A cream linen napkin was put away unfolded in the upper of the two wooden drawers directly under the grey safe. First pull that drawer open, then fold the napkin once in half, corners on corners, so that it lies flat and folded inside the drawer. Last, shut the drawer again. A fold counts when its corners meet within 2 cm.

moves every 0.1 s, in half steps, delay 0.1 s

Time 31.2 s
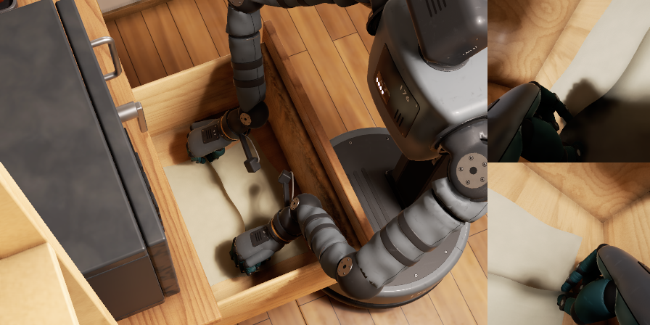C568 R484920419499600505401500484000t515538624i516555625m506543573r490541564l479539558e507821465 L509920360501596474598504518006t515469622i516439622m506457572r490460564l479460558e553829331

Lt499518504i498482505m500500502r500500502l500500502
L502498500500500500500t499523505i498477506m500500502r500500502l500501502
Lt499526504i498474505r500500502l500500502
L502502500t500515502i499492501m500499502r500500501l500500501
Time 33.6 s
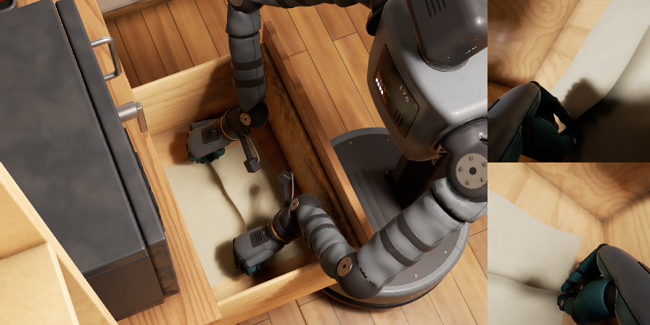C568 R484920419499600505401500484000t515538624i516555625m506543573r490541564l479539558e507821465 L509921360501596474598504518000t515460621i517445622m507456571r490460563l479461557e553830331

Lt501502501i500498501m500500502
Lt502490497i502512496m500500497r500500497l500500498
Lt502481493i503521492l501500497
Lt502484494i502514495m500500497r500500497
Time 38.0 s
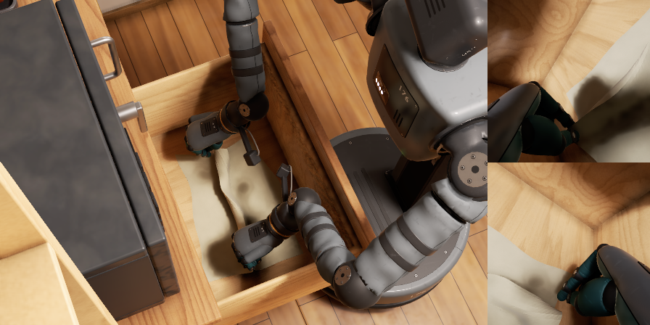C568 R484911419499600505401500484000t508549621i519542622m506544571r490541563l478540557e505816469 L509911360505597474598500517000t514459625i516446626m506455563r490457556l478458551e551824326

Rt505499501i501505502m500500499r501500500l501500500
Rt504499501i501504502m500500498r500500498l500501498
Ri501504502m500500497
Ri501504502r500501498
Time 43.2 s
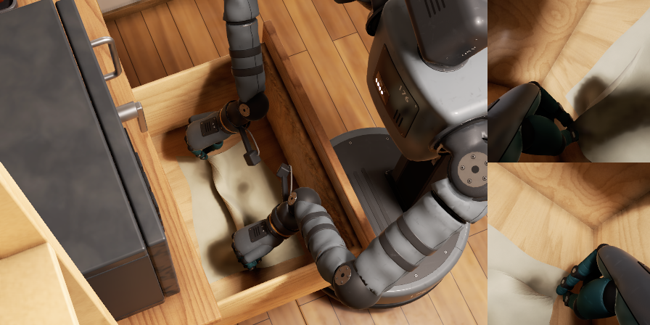C568 R484911419499600505401500484000t510545622i522549625m506544568r490541560l479540555e505816469 L509911360505597474598500518000t514458624i516445627m506455563r490457556l478458551e551824326

Rt507536477i504466476m500500497r500501497l500501498
Rt502494503i501508504m500500497
Rt506514492i507490494m500501498r500501497l500501498
Rt503493503i503510505m500501497r500501497l500501498
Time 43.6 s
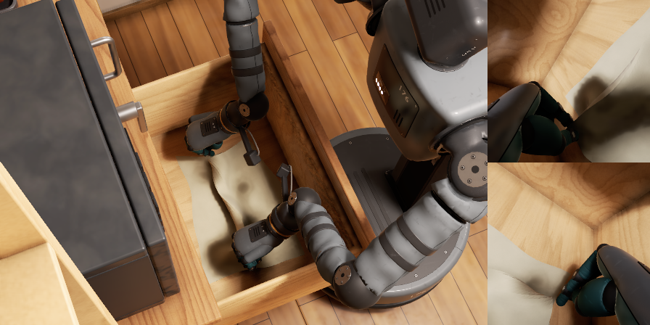C568 R484911419499600505401500484000t508555618i519537620m506546567r490542559l478541553e505816469 L509911360505597474598500518000t514458624i516445627m506455563r490457556l478458551e551824326

Rt503490504i503512505
Rt503489504m500498499r500500499
Rt502492503m500497501r500499502l501499502
Rt501496501m500497502r500499503
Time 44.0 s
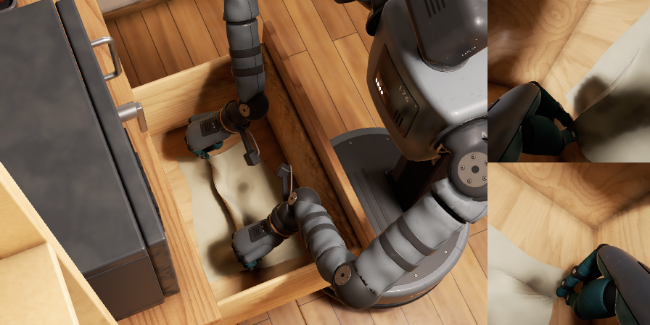C568 R484911419499600505401500484000t510548621i522547625m506546565r490543556l478542552e505816469 L509911360505597474598500518000t514458624i516445627m506455563r490457556l478458551e551824326

Rr500499503l501499502
Rt503515493i501483492m500499502l500499502
Rt505529483i506470481m501500500l500500501
Rt507532480i511468477m500500497r500501497l500501498
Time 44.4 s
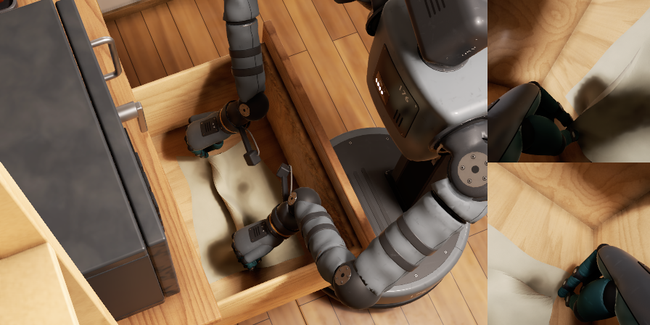C568 R484911419499600505401500484000t507549619i518543623m506544568r490541560l479540554e505816469 L509911360505597474598500518000t514458624i516445627m506455563r490457556l478458551e551824326

Rt505517490i508487491m500500497
Rt504505498i502504503m500500498
Rt503496503i502517512m500501498r499501498l500501498
Rt502489505i502522512r499501498 Li510547469
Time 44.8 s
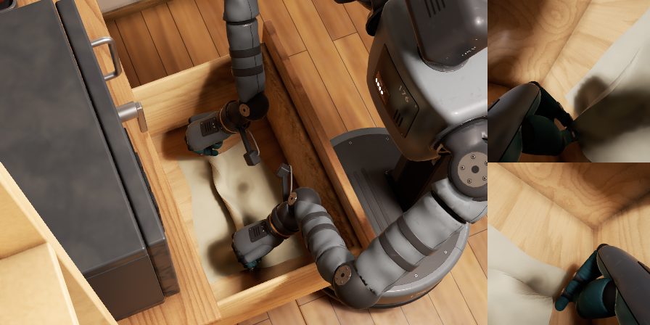C568 R484911419499600505401500484000t509558615i521528614m506547566r490542557l478542552e505816469 L509911360505597474598500518000t514458624i516445627m506455563r490457556l478458551e551824326

Rt500485506i503521510l500501498
Rm500498499r500500501l501499501
Rt501500500i502500500m500497502r500499503l501498503
Rt504520491i504480489m500497503r500499503
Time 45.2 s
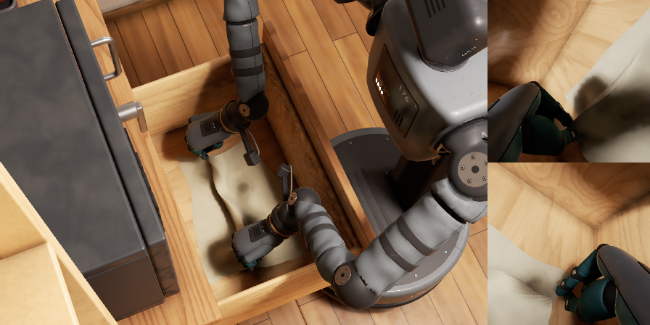C568 R484911419499600505401500484000t509544621i523548625m506546564r490543556l478542551e505816469 L509911360505597474598500517000t514458624i516444627m506455563r490457556l478458551e551824326

Rt507534480i505468477m500499501l500500501
Rt507528483i508474480m500501498r500501498l500501498
Rt506514492i506492494
Rt504503499i500507506m500501498r500501498l500501498
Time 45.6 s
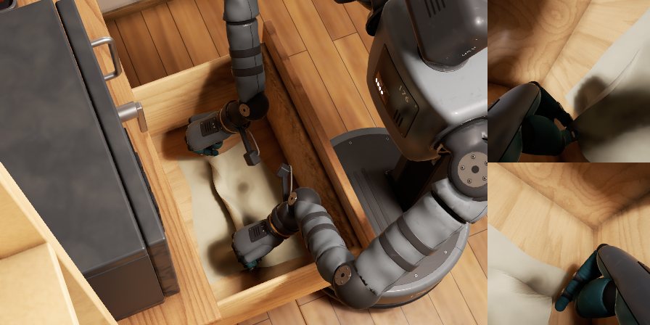C568 R484911419499600505401500484000t508559614i522524610m506547564r490543557l478541552e505816469 L509911360505597474598500517000t514458624i516444627m506455563r490457556l478458551e551824326

Rt503495503i501517512m500501498r500501498l500501498
Rt502488506i501521512r500501498
Rt501484506i502520509m500498499
Ri502512505m501496501r500499502l501499502
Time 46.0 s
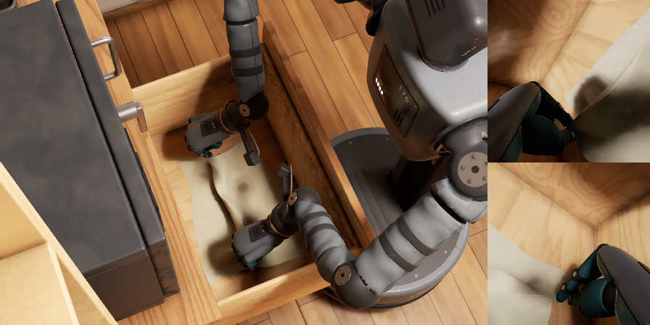C568 R484911419499600505401500484000t510552618i521543623m506548563r490544555l478542550e505816469 L509911360505597474598500517000t514458624i516444627m506455563r490457556l478458551e551824326

Rt501493502m500497503r500498503l501498503
Rt501504499i501494498m500498504r500498504l501498504
Rt503522490i503477487r500499503
Rt507535480i505465476m500499500r500500501l500500501
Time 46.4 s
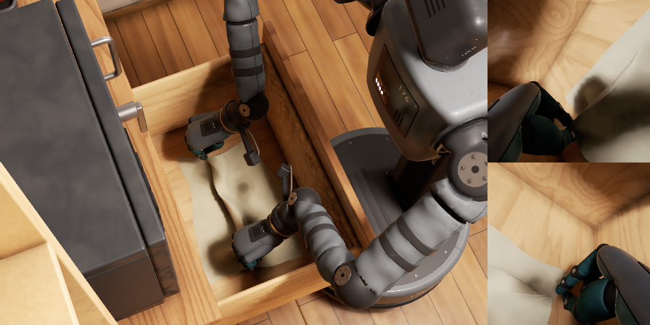C568 R484911419499600505401500484000t510546620i523547625m506544566r490542558l478540553e505816469 L509911360505597474598500517000t514458624i516444627m506455563r490457556l478458551e551824326

Rt507528483i507473480m500500497r500501498l500501498
Rt506514492i505492495m500500497
Rt505504498i501505504m500501498r500501497
Rt504496503i502515510m500501498l500501498
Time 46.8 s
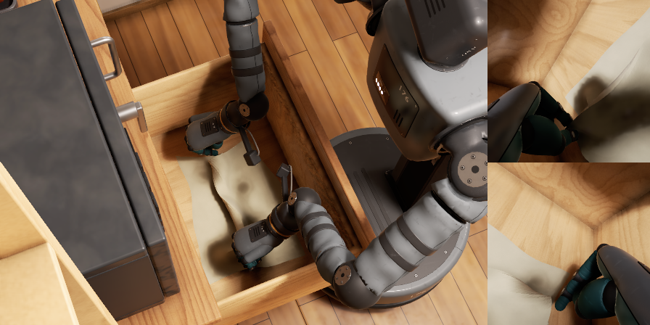C568 R484911419499600505401500484000t509558614i521527613m506546565r490542557l478541552e505816469 L509911360505597474598500517000t514458624i516444627m506455563r490457556l478458551e551824326

Rt502488505i501519510r500501498
Rt501484506i502519509
Rm500497500r500500501l501500501
Rm500497502r500499503l501499503
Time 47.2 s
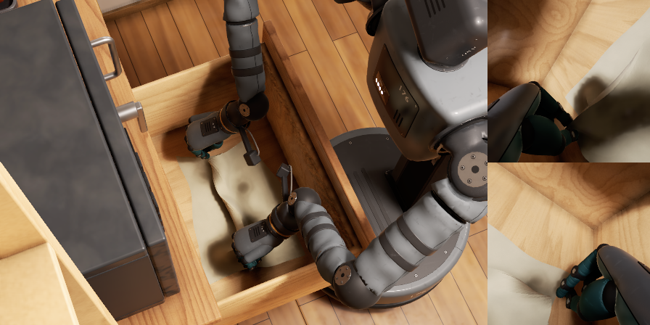C568 R484911419499600505401500484000t510547619i522547625m506547564r490543555l478542550e505816469 L509911360505597474598500517000t514458624i516444627m506455563r490457556l478458551e551824326

Rt502504499i501495498m500497503r500498504l501499504
Rt504522490i503477487
Rt506535480i505466476m501500500r499500500l500500501
Rt506529483i507472480m500501497r500501498l500501498
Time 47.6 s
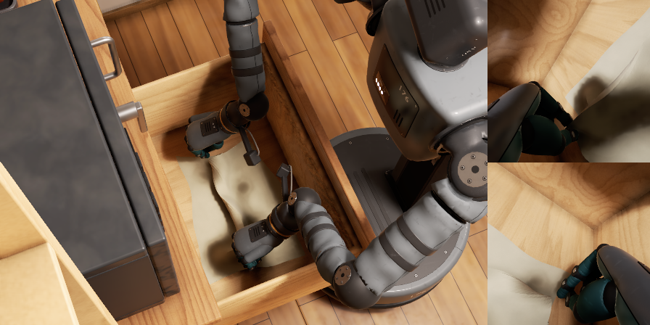C568 R484911419499600505401500484000t509552617i519540621m506544566r490541559l479541554e505816469 L509911360505597474598500517000t514458624i516444627m506455563r490457556l478458551e551824326

Rt506514493i506492495r500501497
Rt504503499i501504504m500501498l500501498
Rt503496502i502513509
R500500498500500498500t501495502i503514508
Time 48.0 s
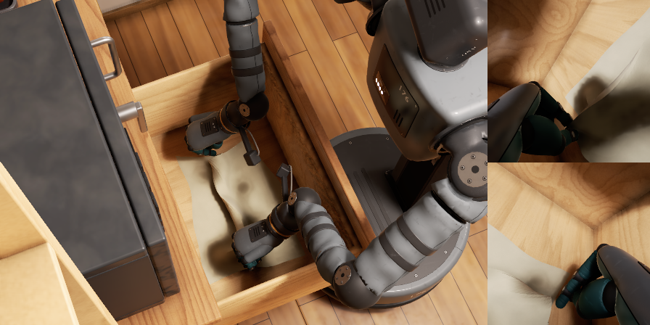C568 R484911419499600505401500484000t509558615i520531616m506547565r490542557l478542552e505816469 L509911360505597474598500517000t514458624i516444627m506455563r490457556l478458551e551824326

R496500499499500496500t500488504i503519508m500499502r500500503l501498502
R492502497499498492500t499479506i501522508m500496508r500499504l501497506
R490506497500498488500t500479505i497519504m500498508r500498508l501498507
R490506497500498488500t503483504i496513501l500499505
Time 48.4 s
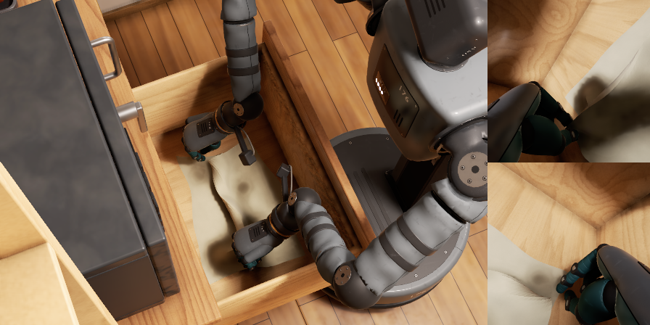C568 R483912419504600505402505483000t509542620i523555627m506544569r490542560l479540555e505815469 L509911360505597475598500517000t514458624i516444627m506455563r490457556l478458551e551824326

R489504495500498488500t504493502i497505499m500500504r500499505l500500502
R489506495500498486500t503495502i498505500l500500501
R487506496500498486500i498503499
R487504496498496486500t501496501i498504500
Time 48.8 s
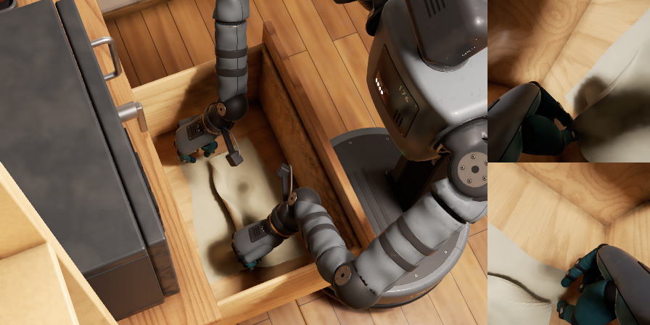C568 R480913418515599505403515482010t513529623i519564627m506544574r490540566l479539559e503813467 L509911360505597475598500517000t514458624i516444627m506455563r490457556l478458551e551824326

R489506495498496488500t501499501i498501500
R490508497499498492500i498499500
R492508497499500494500t501500500i499497499
R496508497t501501500i500496499
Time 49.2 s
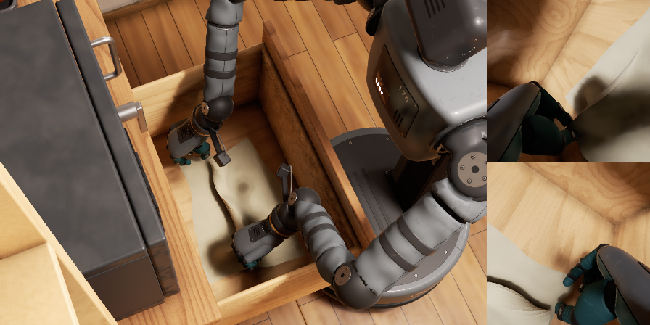C568 R478915417523597505405523479012t514527624i516566626m506544575r490540566l479539559e501812464 L509911360505597475598500517000t514458624i516444627m506455563r490457556l478458551e551824326

R498510498t501508498i501490497m500500499r500500499l500500499
R500510498t500502500i499498500r499500500l501500500
R500510498t501505499i500495499
R500510500t502518494i502483493m500500498r500501498l500500498
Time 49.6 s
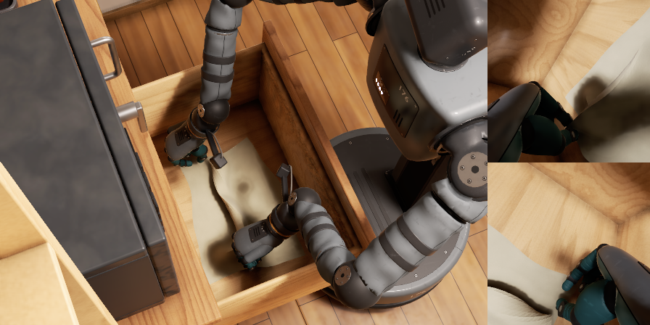C568 R477917417524597505405524480005t515531623i516560625m506544574r490540566l479539559e502813463 L509911360505597475598500517000t514458624i516444627m506455563r490457556l478458551e551824326

R500512500t500499500i499501500m500500501r501500500l500500501
R496510497500498500500t501507498i501494498m500500499r500500499l500500499
R487504490500496500500t499493503i498511504m500500501r500500501l500500501
R478500485502494500500
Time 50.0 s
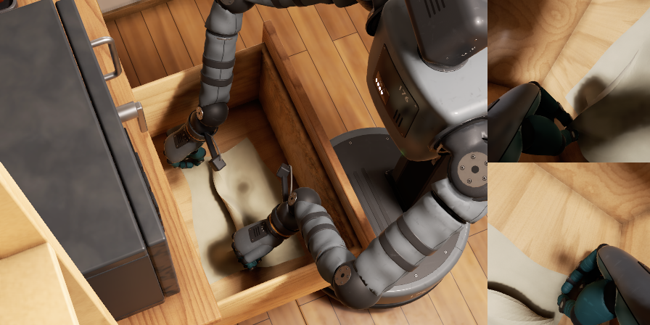C568 R476920416524597505405524479000t516538622i517552623m506544573r490540565l479539559e502815461 L509911360505597475598500517000t514458624i516444627m506455563r490457556l478458551e551824326

R476498483500494500500
R476498483500494502500i499505501
R478500485500492502500i499505500
R478500483500492500500i499505501
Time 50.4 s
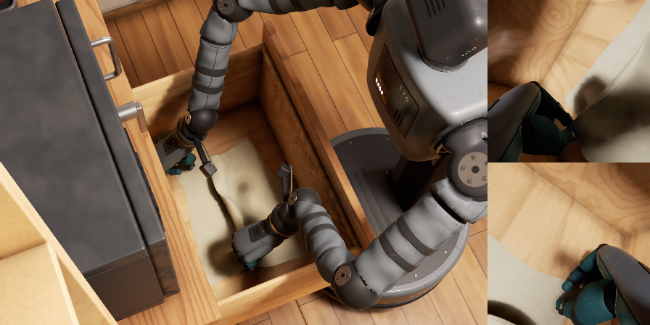C568 R471920413523597506406524474004t515532624i516559625m506544574r490540566l478539559e501815456 L509911360505597475598500517000t514458624i516444627m506455563r490457556l478458551e551824326

R478500483500494500500i499506501
R479500481500494500500e503510475
R479500481500494500500i499506501e508516481
R482500482500494500500
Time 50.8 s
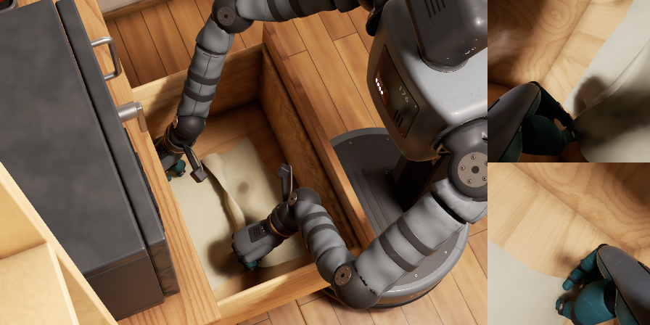C568 R465920409523597507408524469005t515532624i516560625m506544574r490540566l478539559e501816451 L509911360505597475598500517000t514458624i516444627m506455563r490457556l478458551e551824326

R484500482500494502500i499506502
R488502485
R497502494500498500500
Ri499507501
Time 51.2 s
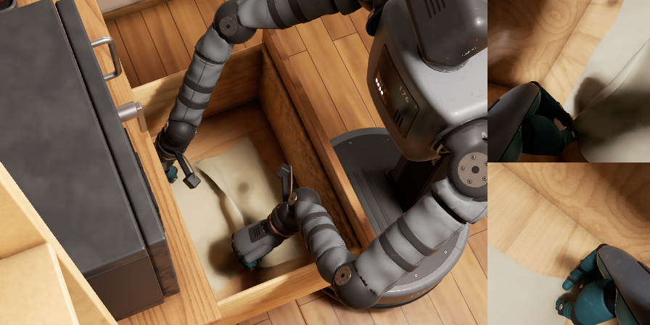C568 R461919405522597508409524466005t515532624i516560625m506544574r490540566l478539559e501818446 L509911360505597475598500517000t514458624i516444627m506455563r490457556l478458551e551824326

hold
R504502501
Ri499507502
hold
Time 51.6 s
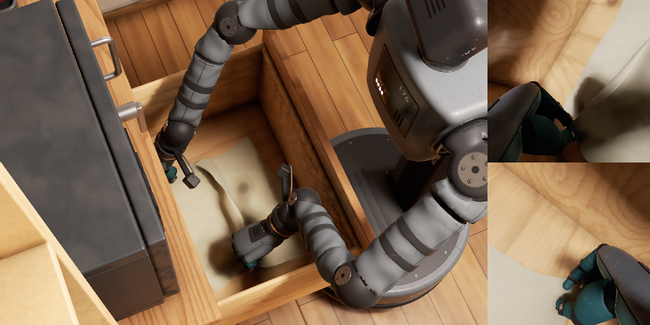C568 R461919405522597508409524466005t515532624i516560625m506544574r490540566l478539559e502818446 L509911360505597475598500517000t514458624i516444627m506455563r490457556l478458551e551824326

Ri499508502
R500502498
R492502489500496500500
R492496487
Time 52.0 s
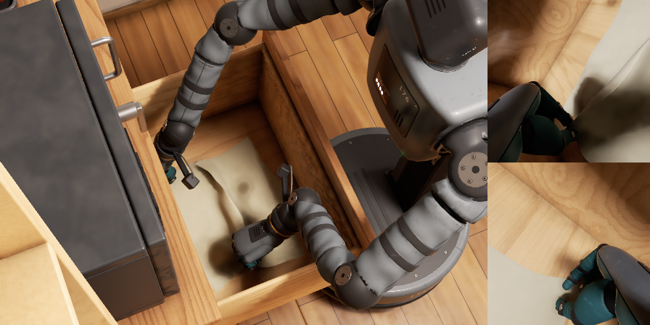C568 R461919405522597508409524465005t515532624i516560625m506544574r490540566l478539559e502818446 L509911360505597475598500517000t514458624i516444627m506455563r490457556l478458551e551824326

R496486488i498509501
R499480496t500499500i498508501
R508480503500502502500i500499499
R517484508501506504500t500496500
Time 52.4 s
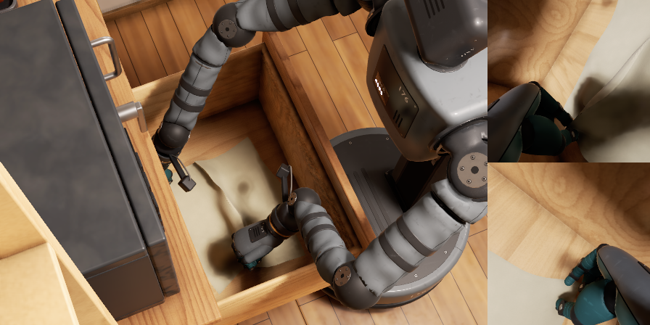C568 R459917403522597509410524464010t515532624i514569627m506544574r490540566l478539559e501817444 L509911360505597475598500517000t514458624i516444627m506455563r490457556l478458551e551824326

R524488511499512506500
R528488510499514508500t500495500i500501500
R528488510497514508500i500502500
R528492512497512508500t500495500i500504500
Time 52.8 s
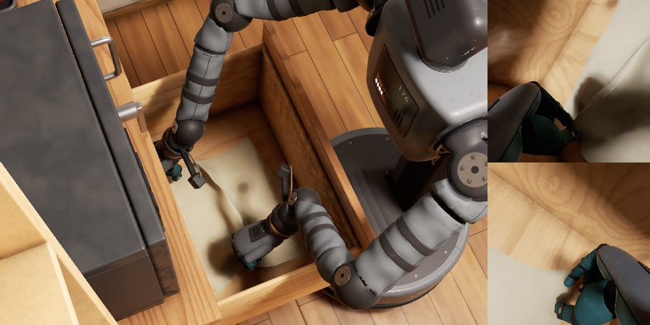C568 R464914405518598506406519472013t515527624i515566626m506544574r490540566l478539559e500815451 L509911360505597475598500517000t514458624i516444627m506455563r490457556l478458551e551824326

R528494512499512508500i500504500e505500524
R528494510499512508500t501497500i500504500e504502518
R528494510497510508500t501497500i500504500e507504519
R538498515497508510500t500497500
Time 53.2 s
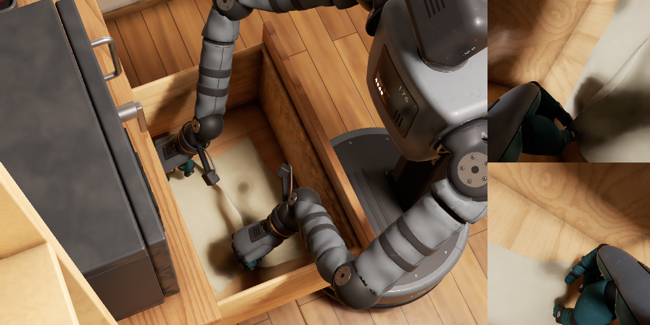C568 R469913407511599503403512480020t515523624i515571626m506544574r490540566l478539559e501815457 L509911360505597475598500517000t514457624i516444627m506455563r490457556l478458551e551824326

R553504521498506514500
R559508522496504517500t500498500i500501500
R553508521498502514500
R536506513499500510500
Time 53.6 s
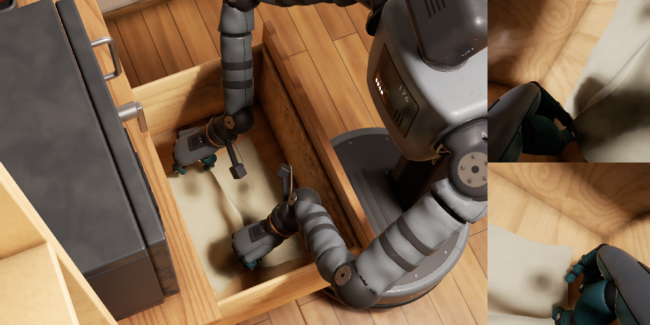C568 R480914412501600500401501484024t515520624i515574626m506544574r490540566l478539559e505819464 L509911360505597475598500517000t514457624i516444627m506455563r490457556l478458551e551824326

R517502504
hold
hold
R504516501
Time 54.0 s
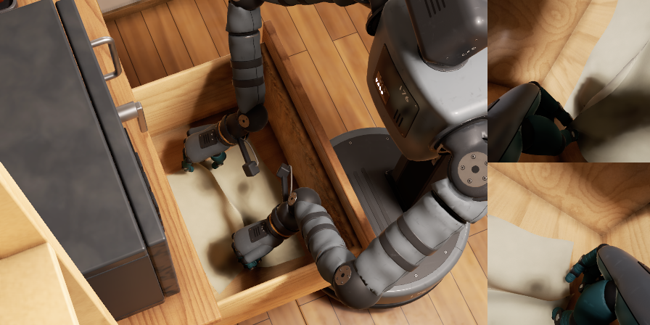C568 R483914413498600500401498484024t515520624i515574626m506544574r490540566l478539559e507821466 L509911360505597475598500517000t514457624i516444627m506455563r490457556l478458551e551824326

R506530501e504514483
R506528499
R504520499
hold
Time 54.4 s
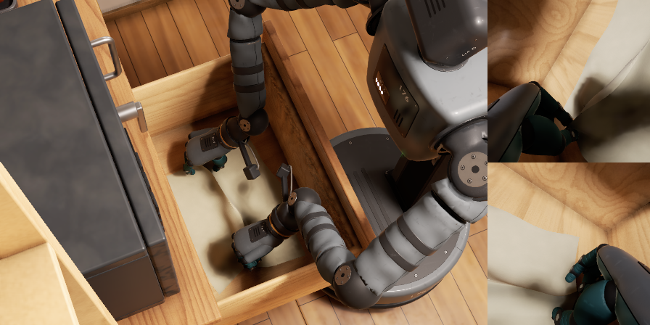C568 R483919413498600500401498484024t515520624i515574626m506544574r490540566l478539559e508823464 L509911360505597475598500517000t514457624i516444627m506455563r490457556l478458551e551824326

R502502500
Rt500502500i500498500
Rt500505499i500494499
Rt501502500i500497500
